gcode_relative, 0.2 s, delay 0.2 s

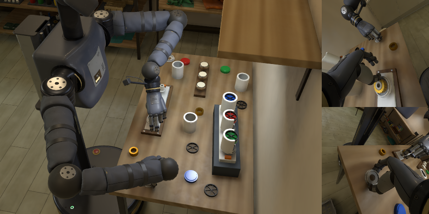R 392 -290 15, -1 1 -100, -64 77 2, 45, tips 15 14 124, 24 74 125, 6 74 125, -10 42 56, -22 42 51. L 355 -62 63, 4 -7 -100, -38 92 -8, 34, tips 14 -26 123, 24 -75 125, 6 -75 125, -10 -40 66, -22 -39 59. Base. Camera 572 -934 1075, -14 69 -71, 98 21 0

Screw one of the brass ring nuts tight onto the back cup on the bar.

T1 G91 G1 X0.0 Y0.0 Z0.0 A0.0 B0.0 C0.0 S30.5
T2 G91 G1 X9.9 Y17.1 Z-0.7 A0.0 B0.0 C0.0 S44.2
T2 M100 (thumb) -0.5 4.0 -0.1
